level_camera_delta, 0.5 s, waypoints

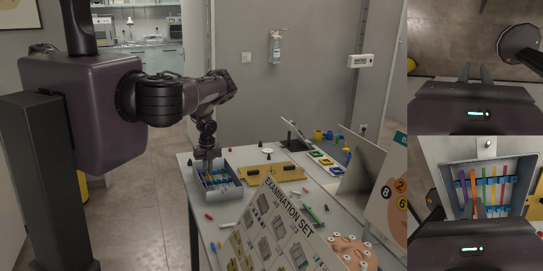R 0 667 1226, 0 100 0, 98 0 22, 8. L -357 545 1351, 0 100 0, 19 1 -98, 24. Base. Camera 709, -1 38 93, 100 3 0

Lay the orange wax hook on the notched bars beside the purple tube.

R501502501500500500492 L500500500 B500500500
